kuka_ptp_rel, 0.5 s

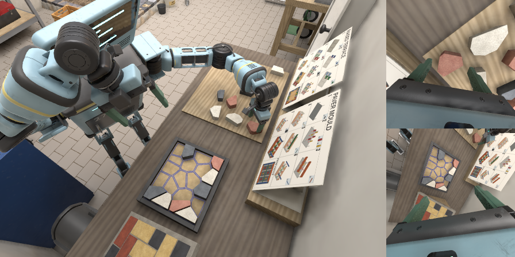R joints 157 8 -77 61 -62 102 -89, 470 10 496, 20 31 -93, 39 85 37, 110. L joints 103 66 -71 80 -96 95 -101, 525 503 76, 0 0 -100, -91 41 0, 86. Torso joints 412. Base. Camera 819 -101 927, -44 34 -83, 62 78 -1

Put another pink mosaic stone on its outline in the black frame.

R: PTP_REL {A1 0.02, A2 0.23, A3 0.05, A4 0.32, A5 0.05, A6 -0.02, A7 0.12}
L: PTP_REL {A1 -2.32, A2 0.07, A3 -0.59, A4 0.63, A5 -0.88, A6 -2.91, A7 0.27}
L: GRIP(55.4)
SET_base({forward 0.2, left 0.2, turn_left 0.02})
